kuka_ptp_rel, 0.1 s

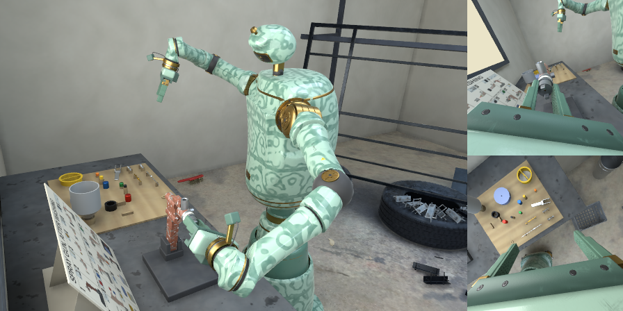R joints 117 64 -85 115 131 -116 91, 468 -304 355, 35 0 -94, -1 -100 0, 110. L joints 16 79 -29 67 -38 109 0, 409 464 215, 33 -94 0, -80 -28 -53, 26. Torso joints 337. Base. Camera 493 1230 708, -21 -90 -37, -98 21 4

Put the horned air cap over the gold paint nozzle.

L: PTP_REL {A1 -0.15, A2 0.01, A3 -0.02, A4 0.14, A5 0.14, A6 -0.16, A7 -0.08}
L: GRIP(0.4)
